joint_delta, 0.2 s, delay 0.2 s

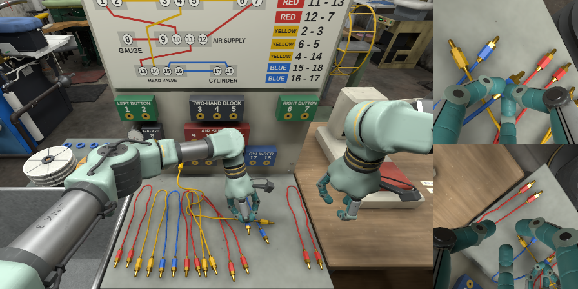R joints 92 58 -88 127 129 -121 1, 403 -292 1098, 5 -12 -99, -34 93 -13, 27, tips 0 -21 146, 19 11 147, -18 11 146. L joints 76 2 -94 66 134 -93 89, 449 -90 953, -39 -23 -89, -92 3 40, 2, tips 0 5 142, 11 -2 145, -11 -2 145. Torso joints 487. Base. Head 0 40. Camera 112 -3 1531, 76 0 -65, 0 -100 0

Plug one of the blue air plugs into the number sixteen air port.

R500501500500500500499501t500500501i500500500m500500500 L520572573665326452133498t500495497i482506489m518507489 B500500500
